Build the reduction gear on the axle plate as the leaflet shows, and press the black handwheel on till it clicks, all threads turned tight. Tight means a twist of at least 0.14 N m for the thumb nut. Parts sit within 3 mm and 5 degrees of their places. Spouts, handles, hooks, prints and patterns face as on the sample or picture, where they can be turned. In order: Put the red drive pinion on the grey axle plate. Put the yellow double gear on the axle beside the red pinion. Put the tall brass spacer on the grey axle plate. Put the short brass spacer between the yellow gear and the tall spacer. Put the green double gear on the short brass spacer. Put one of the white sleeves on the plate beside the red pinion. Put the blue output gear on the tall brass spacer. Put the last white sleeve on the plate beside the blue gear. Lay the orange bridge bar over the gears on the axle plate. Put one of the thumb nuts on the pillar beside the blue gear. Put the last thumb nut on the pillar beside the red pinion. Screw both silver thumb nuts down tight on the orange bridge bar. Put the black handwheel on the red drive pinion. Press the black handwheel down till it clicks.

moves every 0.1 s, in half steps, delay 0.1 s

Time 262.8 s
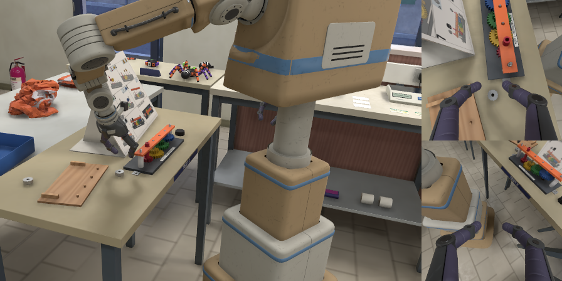C522 R555611578453577457433500574038t500473646i500527646e640544618 L440627525515588545595500469038t500527646i500473647e440533450

L501508486508462499500
L499510486508462500500
L501510486506462501500
L501510484506462501500
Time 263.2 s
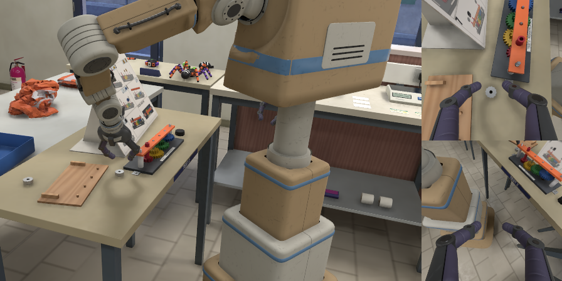C522 R555611578453577457433500574038t500473646i500527646e640544618 L440629523502585552600500497038t500527646i500473647e443533444

L501510484508462500500
L500510488506470501500
L500508490504478501500
hold
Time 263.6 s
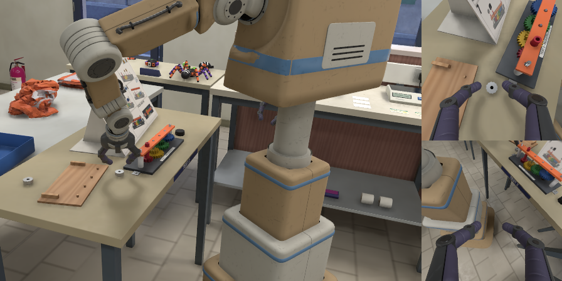C522 R555611578453577457433500574038t500473646i500527646e640544618 L439631520489583554598499521038t500527646i500473647e445534440

hold
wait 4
L504496501
hold
hold
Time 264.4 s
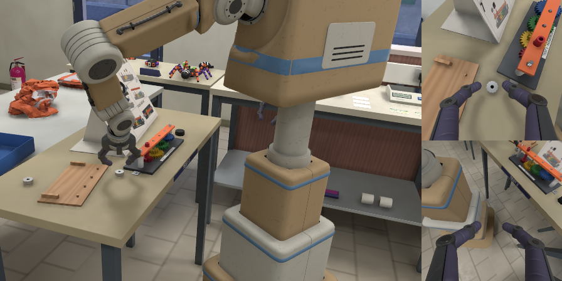C522 R555611578453577457433500574038t500473646i500527646e640544618 L439632519487583555597499524038t500527646i500473647e446535440

hold
L502506498500498502500
L502516498
L502526500
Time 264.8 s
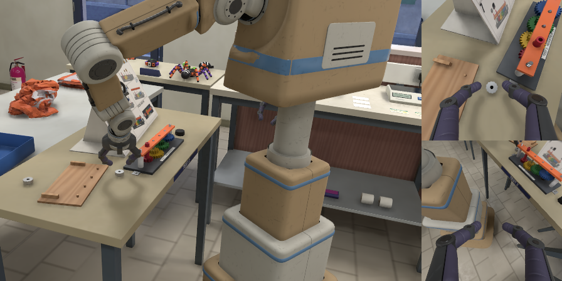C522 R555611578453577457433500574038t500473646i500527646e640544618 L439632520487583555597500524038t500527646i500473647e446535440

L502528500e501520516
L502524500498500500500
L502516500
L504508497
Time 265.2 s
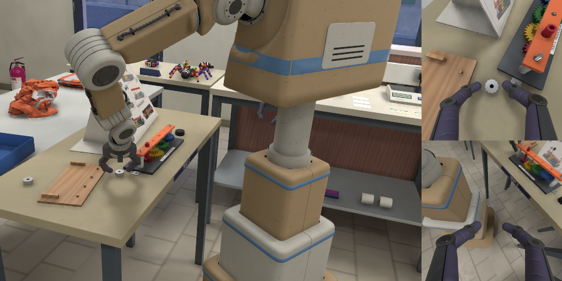C522 R555611578453577457433500574038t500473646i500527646e640544618 L439638520486583554597500525038t500527646i500473647e447539442

hold
hold
Lt500494500i500506500
hold
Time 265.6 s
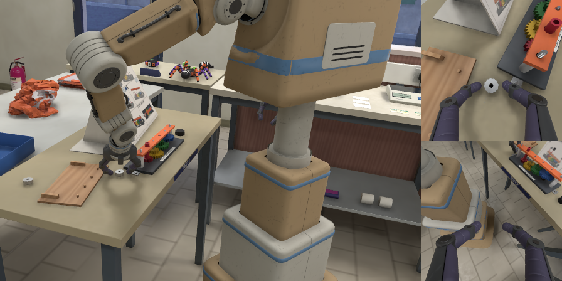C522 R555611578453577457433500574038t500473646i500527646e640544618 L439640520486583554597500525037t500527646i500473647e447540443

Lt500494500i500506500
Lt500494500i500506500
Lt500494500i500506500
Lt500498499i500503499
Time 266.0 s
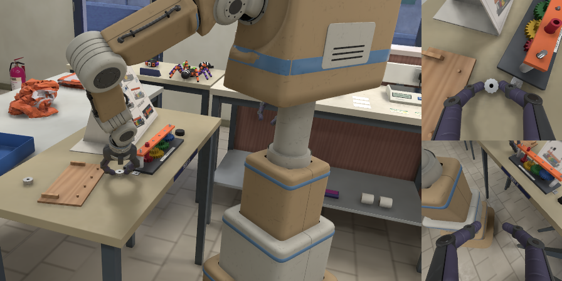C522 R555611578453577457433500574038t500473646i500527646e640544618 L439640520486583554597500525024t500520647i500479647e447540443

Lt500496498i500508497
Lt500493497i500513495
Lt500490496i500514494
Li500513495
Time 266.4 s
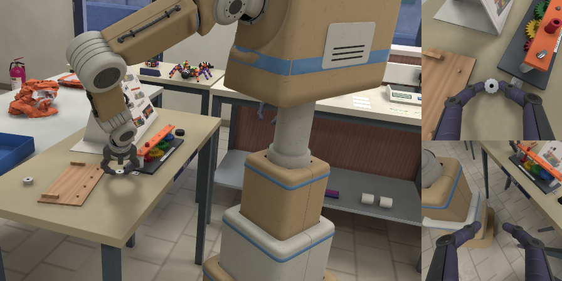C522 R555611578453577457433500574038t500473646i500527646e640544618 L439640520486583554597500525022t500520646i500481647e447540443

Li500513496
hold
hold
L500484502
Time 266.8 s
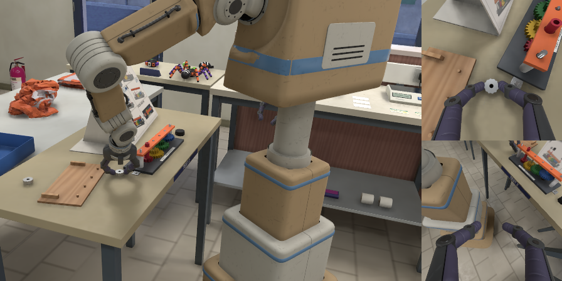C522 R555611578453577457433500574038t500473646i500527646e640544618 L439640520486583554597500525022t500519646i500481647e447540443

L500466508500504500500
L499446529502512502500
L501436549502520502500
L512440573502524500500
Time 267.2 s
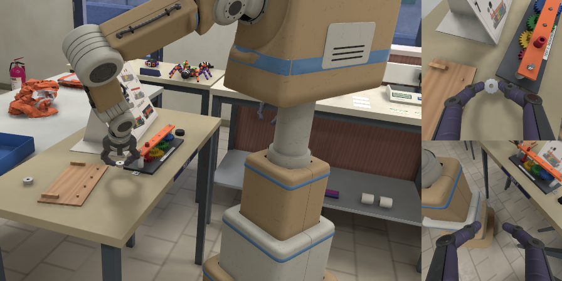C522 R555611578453577457433500574038t500473646i500527646e640544618 L439632524489582555598501519022t500519646i500481647e446537442

L526452587500524500500
L538466595500522500500
L543474598500522500500
L545482597500520500500e491528583
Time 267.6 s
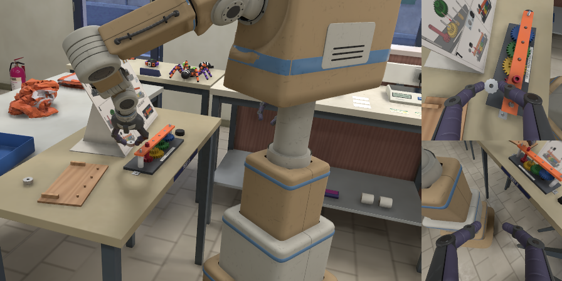C522 R555611578453577457433500574038t500473646i500527646e640544618 L445623543498582557600500502022t500519646i500481647e443538451

L546486593500518500500
L549486597500518500500
L549488597500518500500
L548488593500516500500
